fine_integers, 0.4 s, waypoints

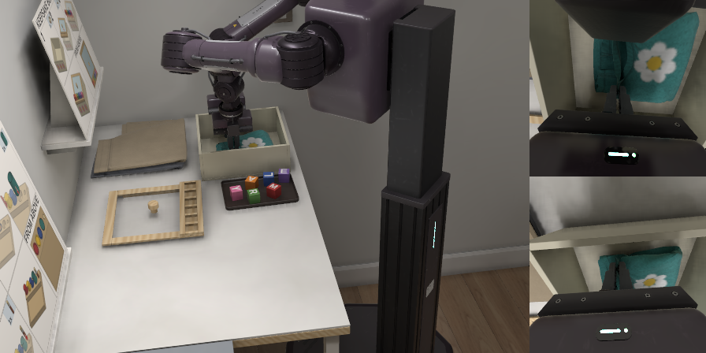R 536 -78 50, -6 7 -100, -74 -67 0, 5. L 458 -2 50, 6 -7 -100, -74 -67 0, 4. Base. Camera -719 1446 1096, 51 -69 -52, -82 -57 -5
53565,-7786,5049,-28327,12612,1241,546,45801,-153,5013,28351,-12644,1310,417,0,0,0

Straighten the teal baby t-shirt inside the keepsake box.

53541,-7732,5340,-28328,12615,1248,704,45819,-80,5263,28344,-12640,1277,618,-4,3,1
